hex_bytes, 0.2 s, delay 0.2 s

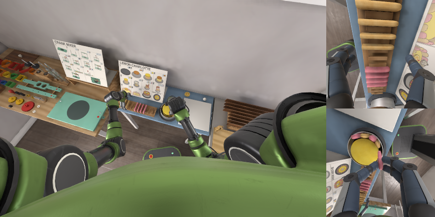R 60 752 329, 1 100 -1, 16 -1 -99, 5, tips 0 -12 145, 12 11 146, -12 10 147. L -313 873 463, 4 100 7, 32 -8 94, 116, tips 0 67 145, 12 -66 147, -12 -66 147. Base. Camera 933, 0 91 42, 100 0 0

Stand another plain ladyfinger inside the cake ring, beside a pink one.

7FE8077FD800800800FFF8008008008008008008008008007FF7FC7FE80D7FA80714D800800800800800800800800800800800800
